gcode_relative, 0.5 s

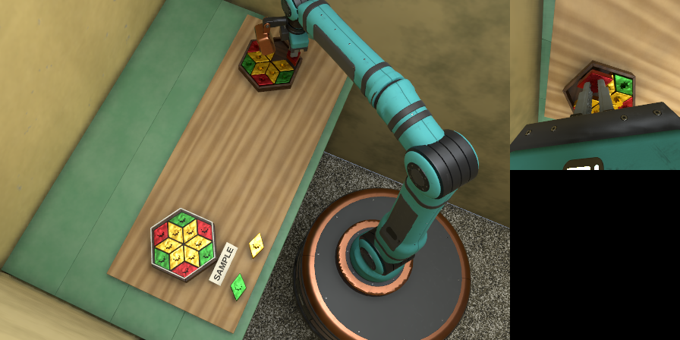R 573 -328 85, 0 0 -100, -59 81 0, 13. Camera 300 489 1403, 14 -31 -94, -89 -46 2

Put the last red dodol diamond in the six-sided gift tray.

G91 G1 X-0.1 Y0.9 Z-1.6 A0.0 B0.0 C0.0 S9.8
